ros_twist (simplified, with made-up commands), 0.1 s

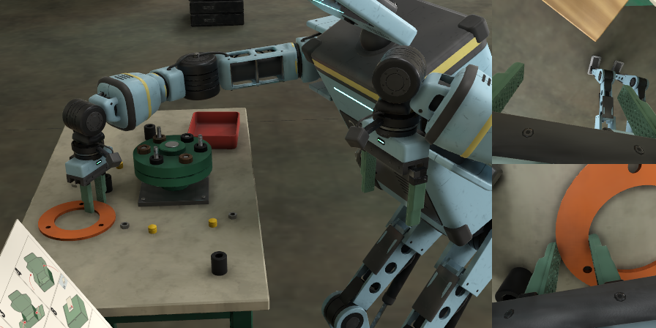R 689 -245 12, 0 0 -100, 79 61 -1, 34. L 362 393 250, 0 0 -100, 0 -100 0, 110. Base. Camera 993 1224 817, -38 -82 -44, -90 43 -2

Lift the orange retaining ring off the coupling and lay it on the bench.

right_twist: {linear: {x: 0.002, y: 0.001, z: -0.013}, angular: {x: 0.00, y: 0.00, z: 0.00}}
right_gripper: {position: 0.024}
left_twist: {linear: {x: 0.000, y: 0.000, z: 0.000}, angular: {x: 0.00, y: 0.00, z: 0.00}}
left_gripper: {position: 0.110}
cmd_vel: {linear: {x: 0.000, y: 0.000}, angular: {z: 0.00}}
